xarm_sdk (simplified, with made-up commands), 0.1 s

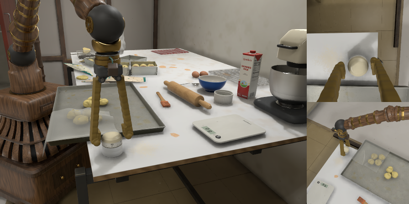R 967 -443 61, 0 0 -100, -62 -79 0, 76. Camera 1364 -984 418, -41 84 -35, 90 44 1
arm.set_servo_cartesian([967.2, -443.5, 60.8, -179.8, -0.1, -38.0])
arm.set_gripper_position(461)

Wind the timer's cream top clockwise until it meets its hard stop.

arm.set_servo_cartesian([966.5, -444.3, 60.3, -180.0, 0.3, -38.0])
arm.set_gripper_position(285)
